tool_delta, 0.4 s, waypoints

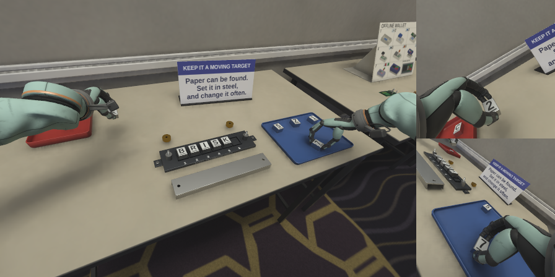R 396 395 404, -17 98 -14, -63 0 78, 26, tips 13 19 104, 20 57 105, 5 58 105. L -254 315 411, 16 89 42, 42 33 -85, 26, tips 12 -20 104, 20 -58 105, 5 -58 105. Base. Head -14 27. Camera 1219, 5 70 71, 100 -7 0

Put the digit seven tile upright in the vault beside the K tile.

R505500478500500500485t501511498i499494499m500495499 L412460495486505496485t501489498i499507499m500504499 B500500500 E501500
